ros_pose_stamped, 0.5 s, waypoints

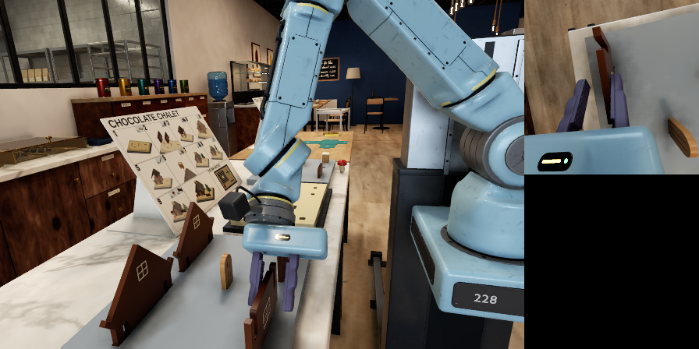R 363 -355 888, 66 2 -76, 3 -100 0, 30. Base. Camera 672 -252 1132, -92 -28 -27, -28 96 -5
pose: {position: {x: 0.3627, y: -0.3554, z: 0.8879}, orientation: {x: -0.937, y: -0.013, z: -0.350, w: 0.004}}
gripper: {position: 0.0296}
base: {forward: 0.0000, left: 0.0000, turn_left: 0.000}

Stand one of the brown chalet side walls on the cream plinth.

pose: {position: {x: 0.3627, y: -0.3553, z: 0.8893}, orientation: {x: -0.937, y: -0.013, z: -0.350, w: 0.004}}
gripper: {position: 0.0076}
